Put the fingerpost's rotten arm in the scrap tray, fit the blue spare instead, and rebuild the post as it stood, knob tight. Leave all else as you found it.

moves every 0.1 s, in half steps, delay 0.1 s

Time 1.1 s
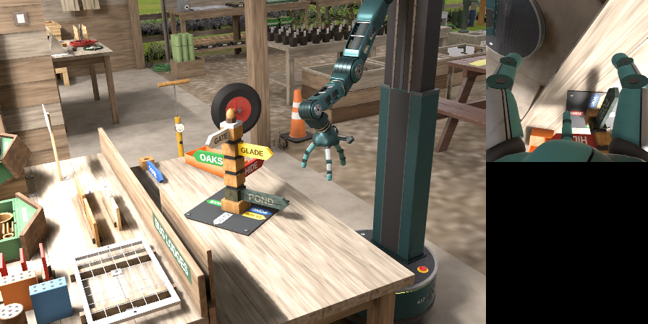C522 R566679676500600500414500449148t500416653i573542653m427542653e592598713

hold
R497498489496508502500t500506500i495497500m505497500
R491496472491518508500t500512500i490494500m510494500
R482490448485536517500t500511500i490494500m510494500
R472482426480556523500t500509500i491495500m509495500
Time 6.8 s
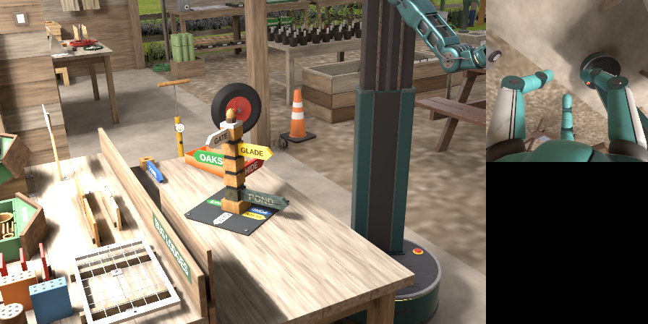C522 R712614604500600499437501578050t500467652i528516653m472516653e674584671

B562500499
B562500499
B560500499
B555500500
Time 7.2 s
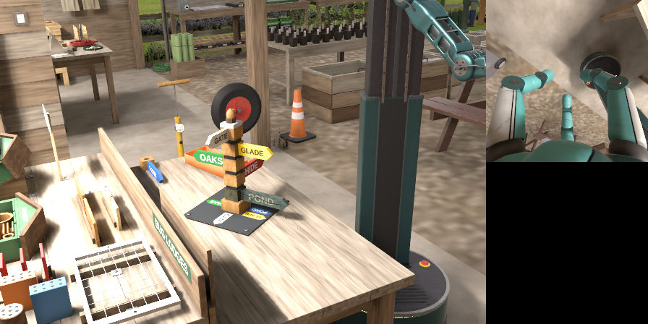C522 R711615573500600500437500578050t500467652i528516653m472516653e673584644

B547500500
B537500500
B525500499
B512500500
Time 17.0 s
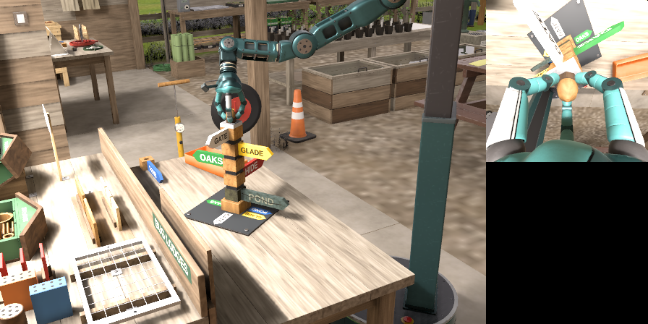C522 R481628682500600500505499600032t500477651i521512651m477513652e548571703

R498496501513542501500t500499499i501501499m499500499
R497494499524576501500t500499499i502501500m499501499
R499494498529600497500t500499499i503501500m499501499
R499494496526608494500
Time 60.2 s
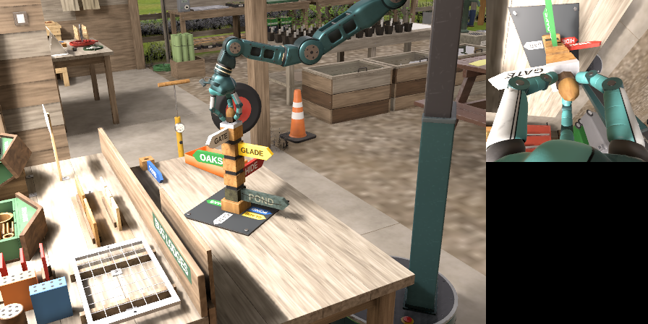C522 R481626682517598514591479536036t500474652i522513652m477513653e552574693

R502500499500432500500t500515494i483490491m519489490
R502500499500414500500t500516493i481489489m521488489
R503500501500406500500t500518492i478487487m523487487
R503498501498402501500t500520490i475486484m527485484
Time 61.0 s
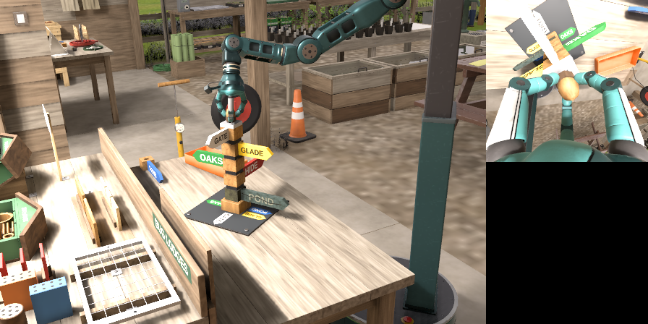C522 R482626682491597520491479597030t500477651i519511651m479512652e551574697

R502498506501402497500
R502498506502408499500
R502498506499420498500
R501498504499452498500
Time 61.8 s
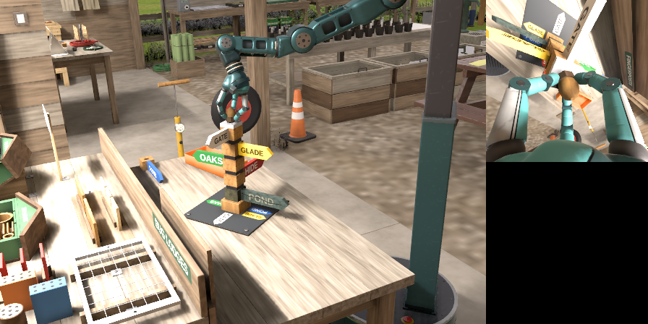C522 R482626682479598506421479558029t500477651i519511651m479512652e546565698

Rt500506497i491495496m509495496
R499500503502502499500t500499500i500500501m499500500
R499500503502504499500i501500500
R501500502500512500500t500499500i501501500m499501500
R500500500500538500500t500499499i501501499m499501499
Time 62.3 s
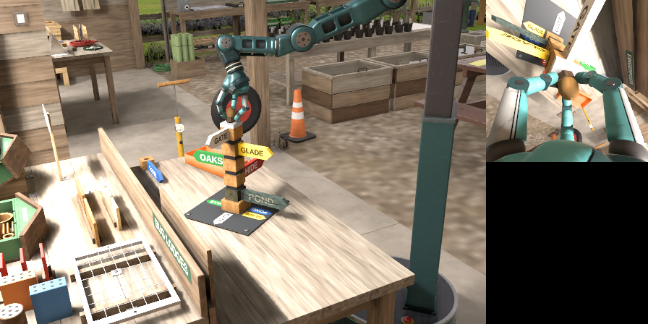C522 R482626682479598507422479559033t500475651i521512652m478513652e546564697

R497500499500568500500t500497499i502501499m497502499
R497500497500588500500i502501499m497502500
R497502497500594500500i502501500
R497500497500598500500t500499501i503502501m498501501
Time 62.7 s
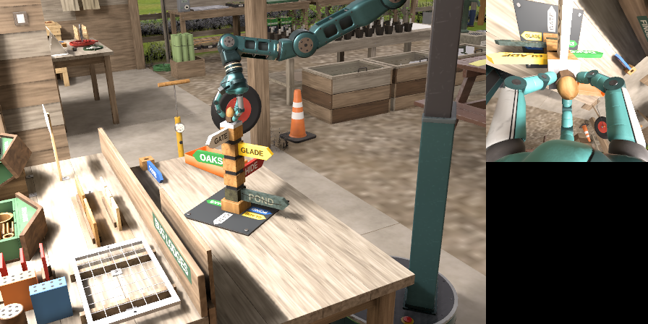C522 R482626682484598516456479587039t500472651i523513651m476514651e548570698

R497500499500598500500t500499501
R498500501500598500500t500498502
R497500499501598502500i502501501
R497500499501600502500m499501500
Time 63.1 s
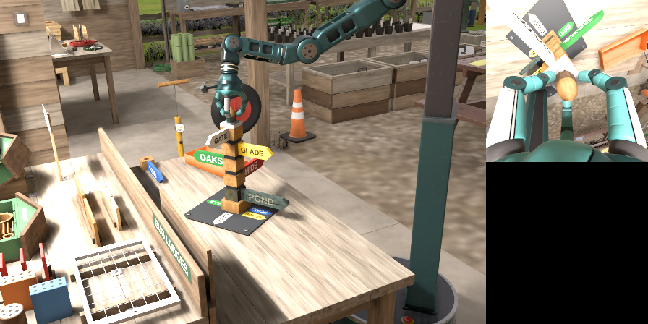C522 R481626682499598522526479594043t500470652i526515652m474515652e551574696

R498500501500598500500
R498500501500592500500
R498500501501578502500
R498500501501548502500
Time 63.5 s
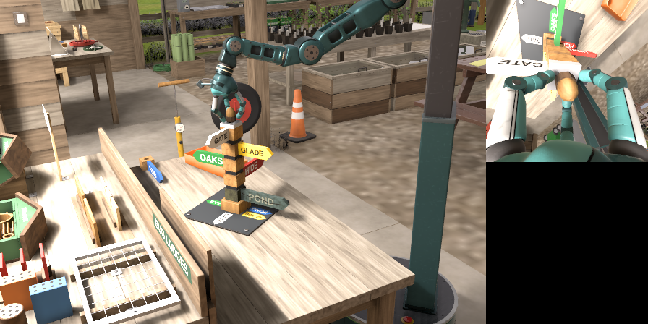C522 R481626682514597517582479553045t500469653i527515653m473516652e552575694

R500500500
hold
hold
Rt500504500i497498500m502499501
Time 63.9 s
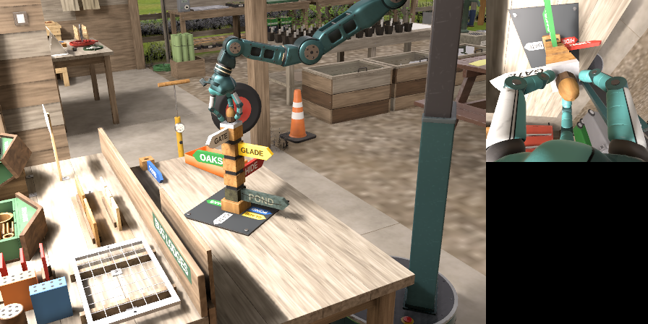C522 R481626682517598514592479534046t500469653i527515653m473516652e552574693

Rt500506500i495497500m507496501
R501500502500498500500t500506500m504498500
R501500502500496500500t500506500i495497500m505497500
R500500500500496500500t500503499i496498499m505497498
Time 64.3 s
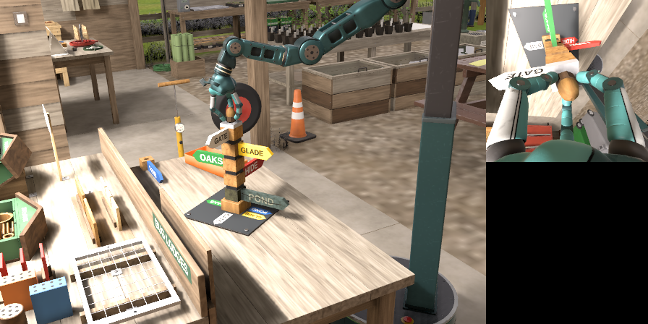C522 R481626682517598514591479536036t500475653i523513653m476514653e552575693

R500500500500490500500t500511495i486492493m516490492
R502500499500462500500t500518491i478487487m525486486
R502498499499432498500t500516492i479488488m523487488
R504498499499412498500t500516492m523487488
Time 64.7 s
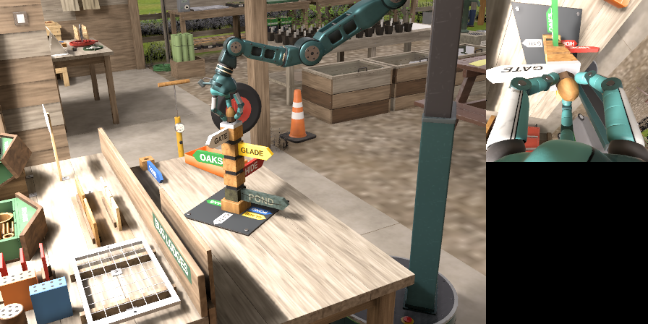C522 R481626682515598517586479547031t500477652i520512652m478513652e552575694

R504498499498404501500t500519491i477487487m525486486
R504498500498402501500t500518491i478487487
R504498500500400500500t500520490i475486485m527484484
R505498502499400498500t500523488i472484482m530483481
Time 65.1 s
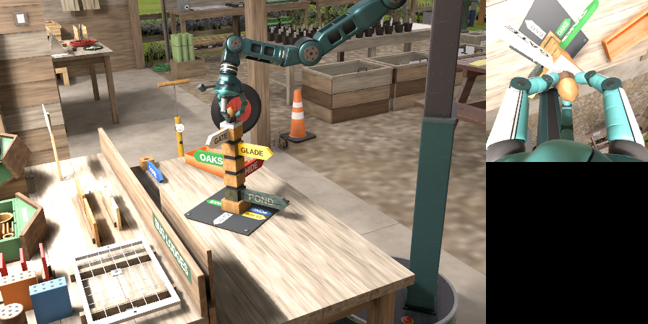C522 R481626682498598522527479594031t500477652i520512651m479512652e552576696

R503498503499400498500t500526486i469482479m532481478
R504498505500400500500t500527485i468481477m534480476
R504498505500402500500i469482478m533481477
R504498505502408499500t500524487i472484481m530482480
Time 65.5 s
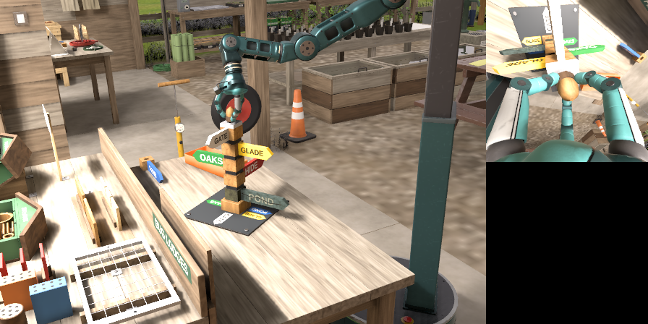C522 R482626682485598516463479591030t500477652i520511651m479512652e549572698

R504498505501420497500t500526486i469482479m533481478
R501498504501452497500
Rm533481477
hold
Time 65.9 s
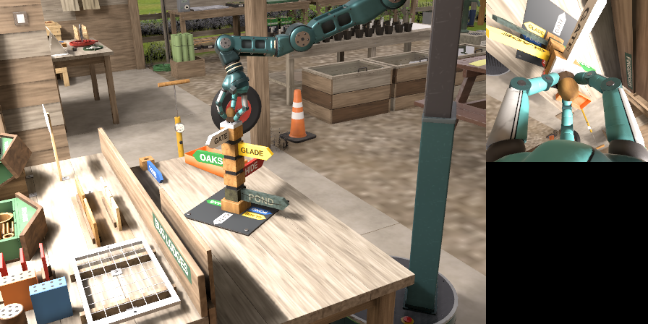C522 R482626682479598506420480557030t500477652i520511651m479512652e545564698

hold
Rt500514494i483490491m518489491
Rt500501500i499500500m501500500
Rt500499500i501500500m499500500
R501498502500504500500t500499500i501501500m499501500
R501500502500506500500t500498499i501500499m499501499
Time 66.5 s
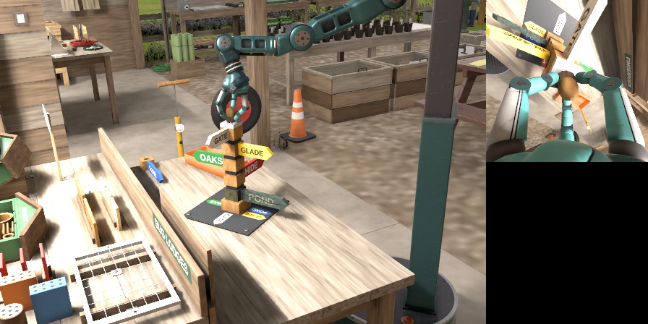C522 R482626682479598506420480556034t500475652i522512652m478513653e545563697

R501500502500512500500t500498499i501501499m498501499
R498502501498538494500t500495500i504502500m496502500
R496502500494568490500i505503501
R495502498491588489500i503502501
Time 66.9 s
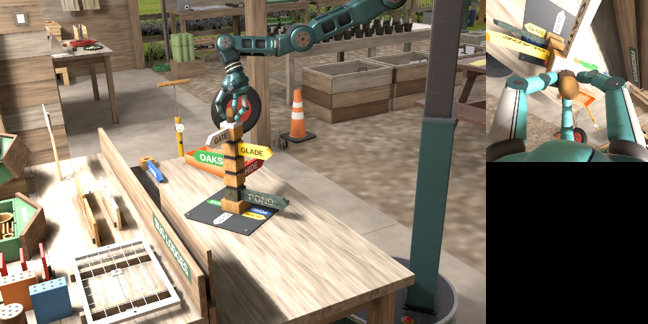C522 R482626682482598508428482567039t500472652i524514651m476514652e545563698

R496504500489596489500
R496504501485600491500m499501500
R499502503484600493500t500499500
R501502502486600497500
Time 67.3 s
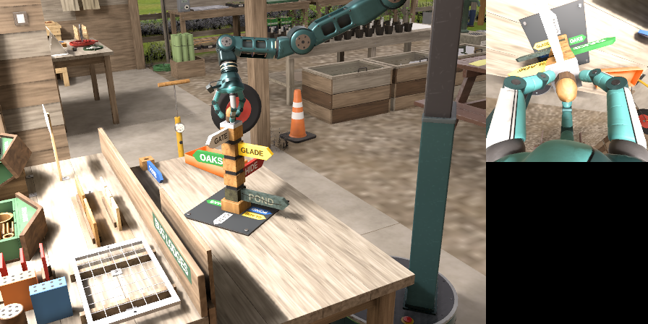C522 R481627682496600507488492599045t500470652i527516652m474515652e547568701

R501502502489600500500
R500502500496600500500
R502500499500598500500
R501500497501594502500
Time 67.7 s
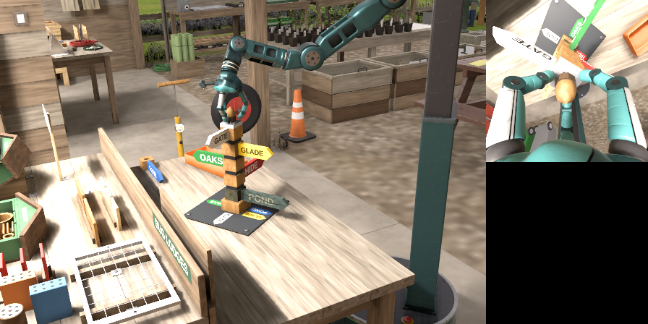C522 R481627683501600500559500581046t500469652i527516652m473516652e556583702

R499500498501582502500
R500498500500548500500
R500500500500516500500
hold
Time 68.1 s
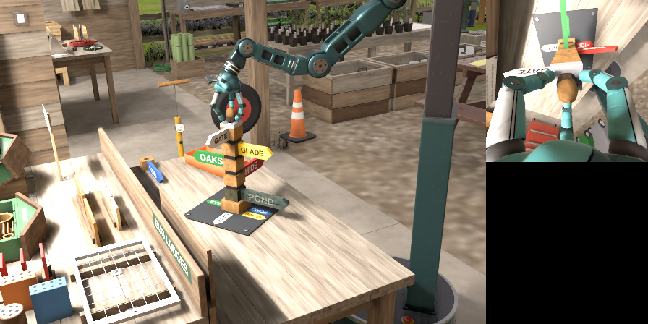C522 R481627682500600500592500538046t500469652i527516652m473516652e560588698

hold
Rt500502500i498499500m502499500
R502500499t500507500i496498500m504498500
R502500499500498500500t500509500
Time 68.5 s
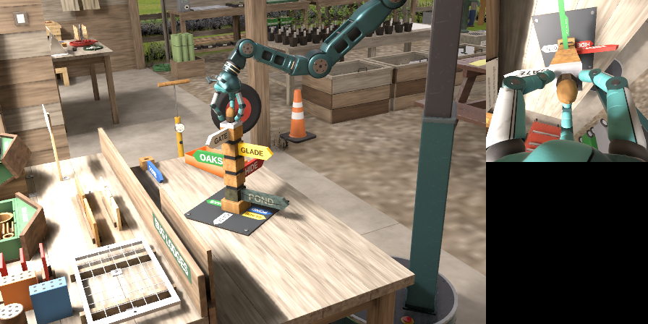C522 R481627683500600500593500535045t500469652i527515652m473516652e560588698

R500500500500496500500t500504500i496498500m504498500
R501500502500496500500t500504500i496498500m504498500
R501500502500490500500t500499500i496498500m504498500
R500500500500466500500t500505498i494497497m506496497
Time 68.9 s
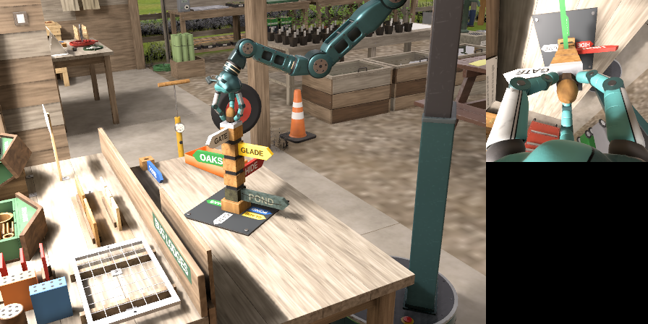C522 R481627682500600500593500537035t500476652i522513652m477513653e561588698

R500500500500440500500t500513494i484491491m517490491
R500498500500424500500t500521490i476486485m525486485
R500498500499416498500t500523489i475485484m527484483
R501496502499412498500i474485484m527484483
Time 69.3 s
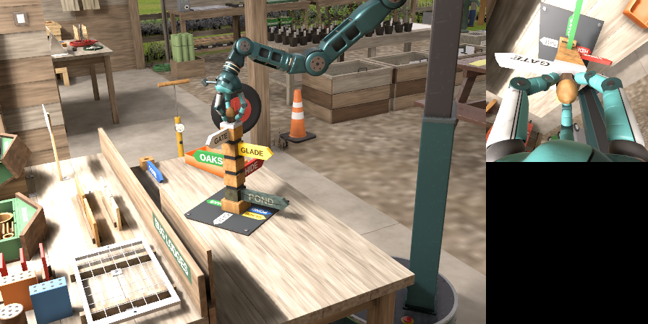C522 R481627682500600501571500570030t500477651i520511651m479512652e558585701

R503496501498412501500t500522489
R503496501498416501500t500525487i472483481m531482480
R501496502500428500500t500527485i469482478m534480476
R501496502500456500500t500528483i467481476m535479474
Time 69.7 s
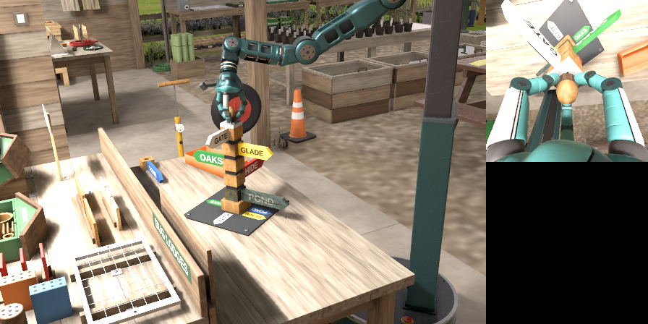C522 R481627682500600500514500599029t500478651i519511651m479512652e550574704

Rt500528484i468481477m535479475
R501496502t500526486i470483480m532481478
R501494502t500520490i477486486m526484484
R500492500m526484484
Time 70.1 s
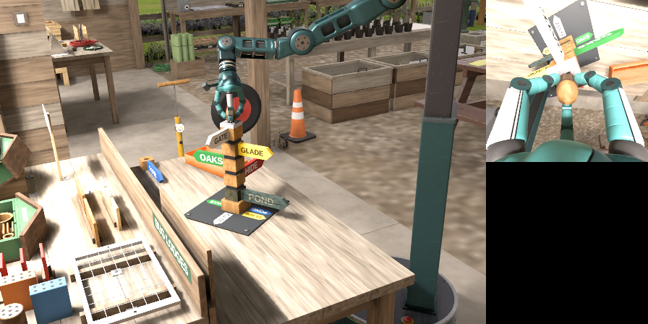C522 R481627682500600500495500600029t500478651i519511651m479512651e547568704

R500492500m526484484
Rm526484484
hold
hold
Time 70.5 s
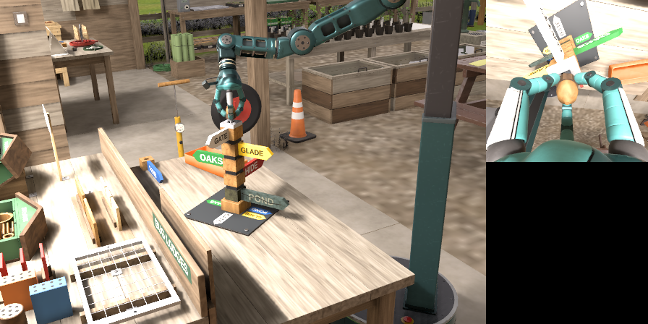C522 R481625682500600500495500600029t500478651i519511651m479512652e547568704

R506486493500498500500
R512476482500496500500
R530486456500494500500
R550504430500492500500
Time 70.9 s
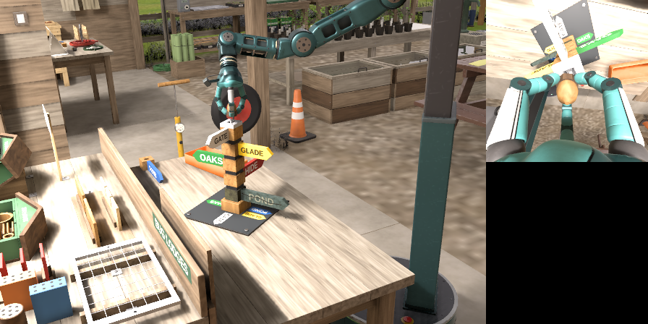C522 R483622680500600500493500600029t500478651i519511651m479512652e547569703

R561520415
R565530409t500522489i475485485m527483482
R567536409t500524487i472484482m531481479
R566540411500502500500t500527484i469482478m534479475
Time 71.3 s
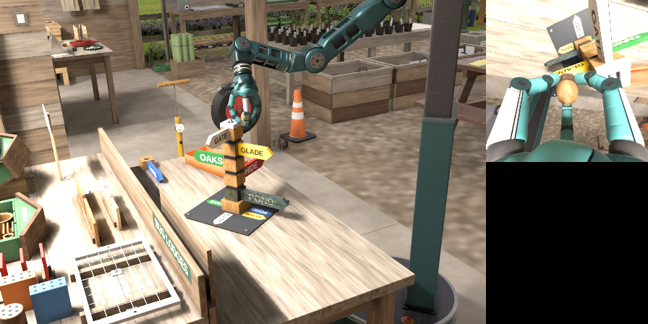C522 R497627661500600500490500600029t500478651i519511651m479512652e557582694

R565544414500504500500t500522489i475485485m528482482
R565546414499506498500t500520490i477487486m526484484
R565546416500510500500m526483484
R565548416500510500500m526483484
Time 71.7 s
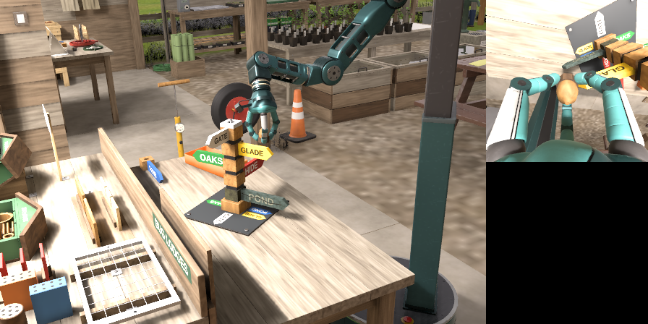C522 R509636644500600500493500600029t500478651i519511651m479512652e568592686

R565550416500512500500m526483484
R563550416498512501500t500522489i475486485m527482482
R563552416498514501500m527482482
R562554419500514500500t500524487i472484482m531480479
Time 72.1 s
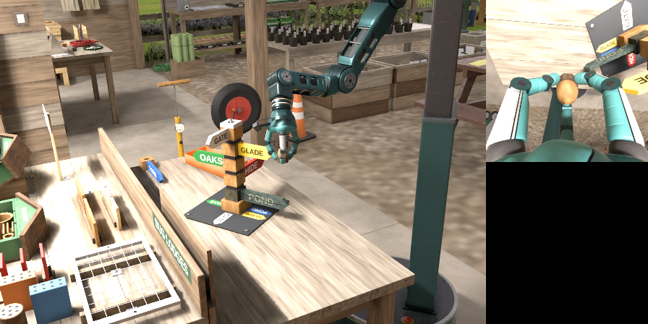C522 R525648623500600500503500600029t500478651i519511651m479512652e579598679

R557550427500514500500t500527484i469482478m534479475
R552546436498514501500t500528483i467481476m535478473
R537536453498510501500i468481477m535478474
R523524471498506501500t500528484m535478474
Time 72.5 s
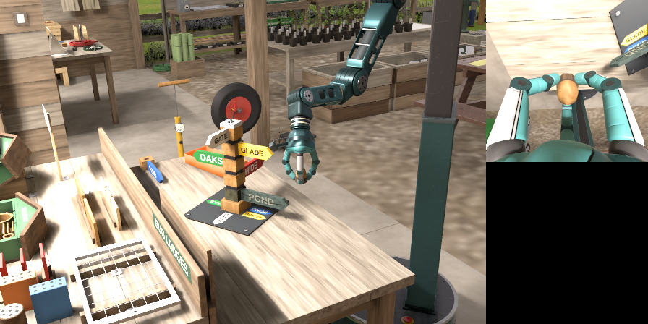C522 R537659608500600501514499599029t500479651i519511651m479512651e586599672

R511512485498504501500m535478473
Rt500523488i473485483m530481480
Rt500519491i477487487m525483484
Rm526483484
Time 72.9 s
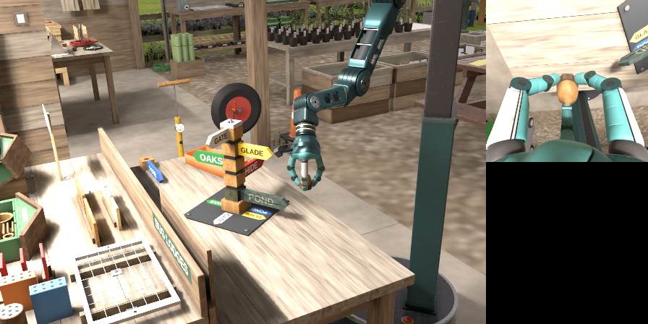C522 R539661605500600500516500599029t500478651i519511651m479512652e588599670

Rt500520490m526483484
Rm525483484
R498498501m525483484
Rm525483484
Rm525483484
Rm525483484
Rm525483484
Rm525483484
R500502500m525482484
